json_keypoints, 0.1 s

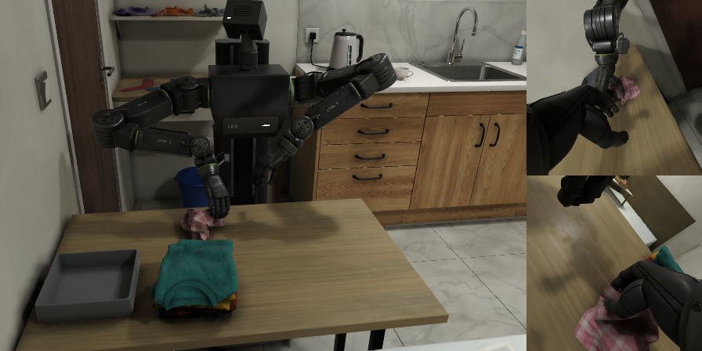R 436 -136 799, 0 0 -100, 94 34 0, 11, tips 13 30 103, 18 53 105, 4 55 105, -11 54 102, -23 55 92. L 395 0 872, 4 -13 -99, -31 94 -14, 35, tips 13 -16 104, 18 -63 105, 3 -63 105, -11 -63 102, -23 -65 92. Base. Camera 1656 -239 1489, -89 17 -42, 17 98 2
{"right": {"points": [436.4, -136.2, 919.3, 421.5, -141.5, 799.3, 451.0, -130.6, 799.3], "thumb": [13.0, 29.6, 102.8], "index": [17.7, 52.7, 104.9], "middle": [3.6, 54.5, 104.7], "ring": [-10.5, 53.7, 102.3], "little": [-23.2, 55.4, 91.5]}, "left": {"points": [389.8, 16.2, 991.3, 386.5, 26.0, 868.6, 403.5, -25.3, 876.2], "thumb": [12.7, -15.8, 104.1], "index": [17.6, -63.2, 105.4], "middle": [3.3, -63.0, 105.2], "ring": [-10.6, -63.4, 102.4], "little": [-22.8, -65.5, 91.9]}, "base": [0.0, 0.0, 0.000]}

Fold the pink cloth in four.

{"right": {"points": [436.4, -136.2, 919.3, 420.5, -141.8, 799.3, 452.0, -130.3, 799.3], "thumb": [13.0, 27.6, 103.8], "index": [17.7, 52.9, 105.3], "middle": [3.6, 54.5, 105.7], "ring": [-10.5, 49.7, 102.3], "little": [-23.2, 51.4, 91.5]}, "left": {"thumb": [12.7, -15.4, 103.7], "index": [17.6, -62.6, 105.3], "middle": [3.3, -62.9, 105.3], "ring": [-10.6, -63.7, 102.4], "little": [-22.8, -65.3, 91.9]}}
